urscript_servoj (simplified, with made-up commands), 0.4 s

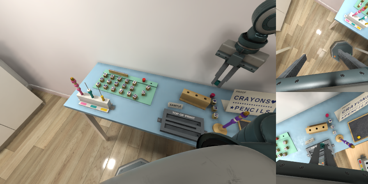R joints 81 96 -65 138 -77 101 -68, 319 -469 264, 0 -1 -100, -93 -36 0, 16. L joints 117 77 -86 117 -69 114 -135, 424 456 390, 0 0 -100, 0 -100 0, 128. Torso joints 833. Base. Camera 122 -26 642, 57 -21 -80, -35 -94 0
right: servoj([1.4223, 1.6833, -1.1339, 2.4117, -1.3498, 1.7546, -1.1834])
right: rq_move(224)
left: servoj([2.0460, 1.3363, -1.4989, 2.0391, -1.2100, 1.9889, -2.3566])
left: rq_move(0)
set_torso([0.833])
set_base([0.000, 0.000, 0.0000])

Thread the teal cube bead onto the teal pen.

right: servoj([1.4934, 1.2260, -1.1737, 2.4406, -1.3379, 1.7964, -0.8504])
right: rq_move(236)
left: servoj([2.0362, 1.3395, -1.4874, 2.0421, -1.2101, 1.9902, -2.3557])
set_torso([0.834])
set_base([0.000, 0.000, -0.0005])
